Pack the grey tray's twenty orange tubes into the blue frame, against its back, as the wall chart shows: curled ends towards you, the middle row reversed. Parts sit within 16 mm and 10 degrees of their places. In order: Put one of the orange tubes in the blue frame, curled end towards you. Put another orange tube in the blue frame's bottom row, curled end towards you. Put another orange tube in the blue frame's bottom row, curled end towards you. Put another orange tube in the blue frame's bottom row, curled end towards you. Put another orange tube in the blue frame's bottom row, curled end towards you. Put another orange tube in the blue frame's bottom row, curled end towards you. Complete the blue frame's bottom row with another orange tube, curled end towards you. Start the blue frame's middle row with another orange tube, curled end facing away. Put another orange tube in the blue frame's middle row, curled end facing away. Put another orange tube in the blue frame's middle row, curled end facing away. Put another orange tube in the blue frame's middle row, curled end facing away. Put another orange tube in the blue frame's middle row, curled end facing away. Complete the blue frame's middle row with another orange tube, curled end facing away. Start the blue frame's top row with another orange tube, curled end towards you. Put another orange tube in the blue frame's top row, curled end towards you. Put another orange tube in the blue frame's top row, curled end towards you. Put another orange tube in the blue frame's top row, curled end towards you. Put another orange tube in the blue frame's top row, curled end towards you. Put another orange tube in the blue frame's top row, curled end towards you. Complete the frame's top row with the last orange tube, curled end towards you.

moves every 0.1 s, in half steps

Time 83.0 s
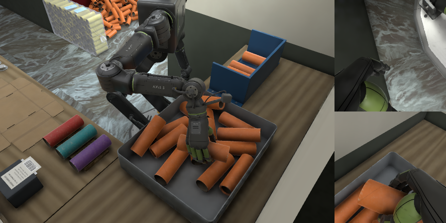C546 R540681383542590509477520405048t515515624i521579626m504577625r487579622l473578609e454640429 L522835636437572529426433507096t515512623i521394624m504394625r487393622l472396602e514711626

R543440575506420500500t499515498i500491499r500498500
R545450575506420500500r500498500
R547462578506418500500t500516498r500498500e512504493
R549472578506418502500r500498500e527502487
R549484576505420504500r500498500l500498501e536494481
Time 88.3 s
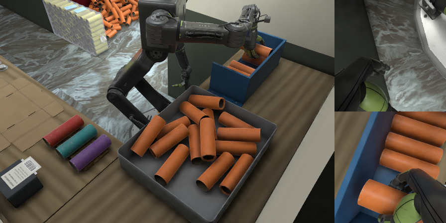C546 R625695553568570520452564440048t515515625i521579626m504577625r487576622l472578609e570639495 L522835636437572529426433507096t515512623i521394624m504394625r487393622l472396602e514711626

hold
R504516495493500502500t500509499i501495500m500499500
R508536492486502504500t500501500i500499500m500499500r500499500l500499500e500528531
R512550495488502505500t500498500i500502500m500502500r500502500l500502500e497546534
R511556497493502502500t500499500
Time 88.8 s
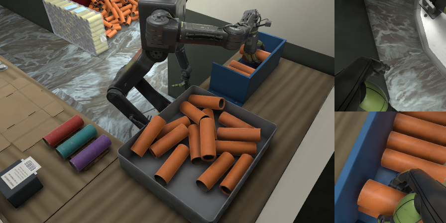C546 R627704552566573514450558436051t515513625i521580626m504578625r487577622l473579609e570644500 L522835636437572529426433507096t515512623i521394624m504394625r487393622l472396602e514711627

R512552495i500501500
R514546496498500499500
R511532499i500499500e493530517
R506520502t500493500i500505500m500506500r500509500l500507500e494528513
R502514501t499495500m500507500l500508500
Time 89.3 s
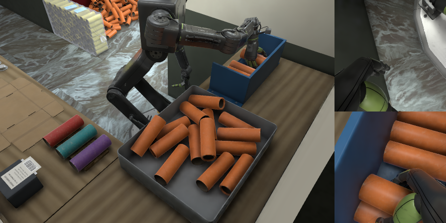C546 R630713552567573513450557435063t516505624i521583626m504582625r487582622l472584609e569652504 L522835636437572529426433507096t515512623i521394624m504394625r487393622l472396602e514711627

R502512499t498498500l501506500
Rt498503500r500504500l501501501
Rt498505500r500505500l500500501
Rt498507500r499506500l499501500
Rt498508500r499507500l499502499
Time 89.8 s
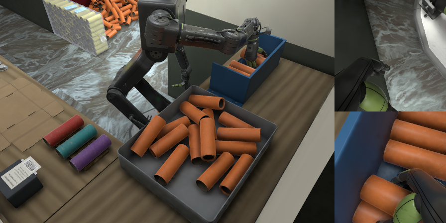C546 R630713552567573513450557435069t516502624i521586626m504586625r488583621l473587610e568652504 L522835636437572529426433507096t515512623i521394624m504394625r487393622l472396602e514711627

Rt498509500r499508500l499500500
Rt498510500l500499500
R501498498t498511500r499509501
R501484498t498511500r499510501
R499464498500502500500t498510500l499507498
R495444496500504500500t500503500r499503500l498509497
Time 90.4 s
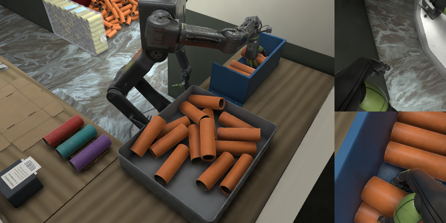C546 R630710552567573513450557435059t514512624i521586626m504586625r487592622l473584611e569650504 L522835636437572529426433507096t515512623i521394624m504394625r487393622l472396602e514711627

R479434479499518502500t501488501i500509500m500508501r500504499l499512496
R457432453500542506500m500508500r500503500e505462466
R442432432502558507500t501489500r501502500e505454452
R437432422504566507500l500502499e505444445
R437436420504568509500e500434440
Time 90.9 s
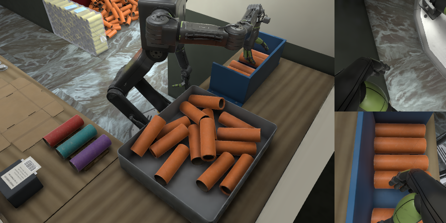C546 R619692538563576488426555461079t515500625i521595626m504594625r488595622l472596607e570639493 L522835636437572529426433507096t515512623i521394624m504394625r487393622l472396602e515711626

R438436418506570510500e491420435
R438436418506570508500e482408431
R438436416507570506500e474424424
R437440414509572507500e464448413
R436448411510574507500e455454408
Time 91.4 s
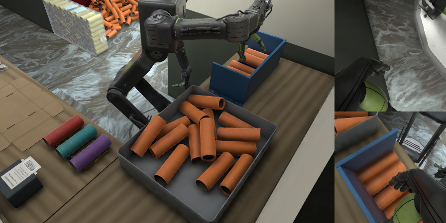C546 R602676515540581458416551518080t515500624i521595626m504594625r488595622l472596606e564620472 L522835636437572529426433507096t515512623i521394624m504394625r487393622l472396602e514711627

R434456409511576505500e445464401
R433464404510576503500e432482394
R432474402510578503500e419496390
R431484399512578501500e406502392
R431490399511578499500
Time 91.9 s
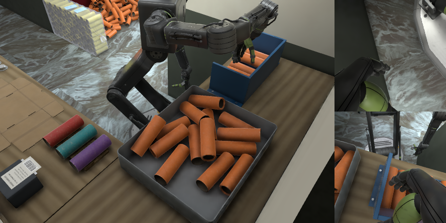C546 R583668489504587451449544574080t515500624i521595626m504594625r488595622l472596606e544615444 L522835636437572529426433507096t515512623i521394624m504394625r487393622l472396602e514711627

R431494399509578498500
R432498402509576496500
R432498402510576494500
R431498399508576494500
R429500399506576493500
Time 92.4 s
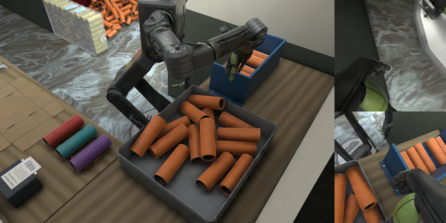C546 R563667462476591467515537592080t515500624i521595626m504594625r488595622l472596606e508623422 L522835636437572529426433507096t515512623i521394624m504394625r487393622l472396602e514711627

R429504399504576493500
R428510401502576492500
R428520401503574490500
R431526404501572490500
R433534406498572491500e388550535
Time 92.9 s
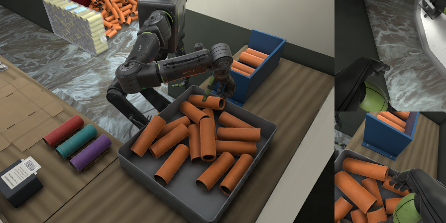C546 R543672435470595491575530559080t515500624i521595626m504594625r488595622l472596606e470636423 L522835636437572529426433507096t515512623i521394624m504394625r487393622l472396602e514711627

R432540408498572493500
R434546409496570493500
R434552411494568492500
R433554413493568494500e433532548
R435554413493568494500e446530545
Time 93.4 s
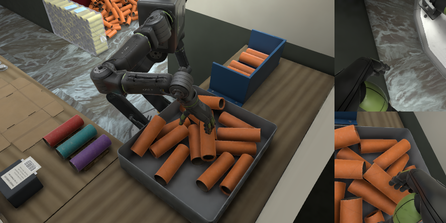C546 R524685410476597507597524498080t515500624i521595626m504594625r488595622l472596606e446647435 L522835636437572529426433507096t515512623i521394624m504394625r487393622l472396602e514711627

R440550417493564494500e458522538
R443546422493560496500e466514532
R453538437492548498500e477510523
R469526456492534498500e488506513
R484514475496520501500e494504507
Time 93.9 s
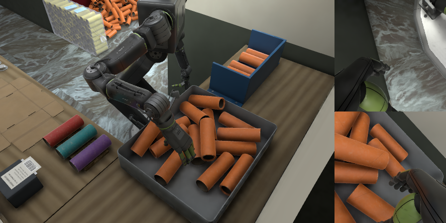C546 R510697391485598511585519450080t515500624i521595626m504594625r488595622l472596606e438651443 L522835636437572529426433507096t515512623i521394624m504394625r487393622l472396602e514711626

R496504491498508501500
hold
hold
hold
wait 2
R505500504
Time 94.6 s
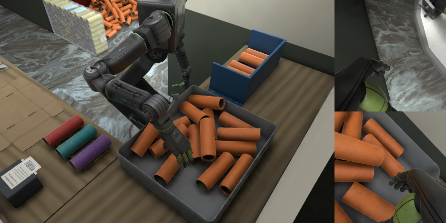C546 R510698390485598511583518447080t515500624i521595626m504594625r488595622l472596606e438651443 L522835636437572529426433507096t515512623i521394624m504394625r487393622l472396602e514711627

R507500504
hold
hold
hold
R497522503497500495500
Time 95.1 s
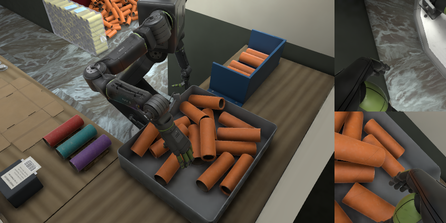C546 R510699390486598510583518447080t515500624i521595626m504594625r488595622l472596606e438651443 L522835636437572529426433507096t515512623i521394624m504394625r487393622l472396602e514711627

R492550506494502490500t500505500i500496500m500495500r500496500l500496502
R490566507494502492500
R494568507t500510500i500491500m500490500r500491500l500493502e493526519
R498558506t500511500i500489500m500488500r500489500l500489501
R499544504t500511500i500489500m500488500r500489500l500488501
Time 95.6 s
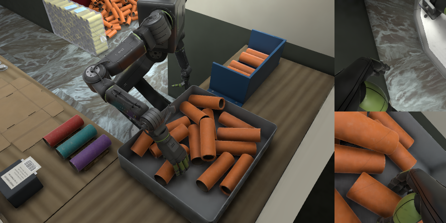C546 R508716392490599508583513446057t515511625i521583626m504582625r488584622l472585609e435657448 L522835636437572529426433507096t515512623i521394624m504394625r487393622l472396602e515711626

R499522502t500508500i500491500m500495500r500494500l500495500
R501506502t500498500m500496500r500495500l500496500
Rt500502500i500499500m500499500r500494500l500496500
Rt501513498i500495499m500497499
Rt502524496i500490498m500495499
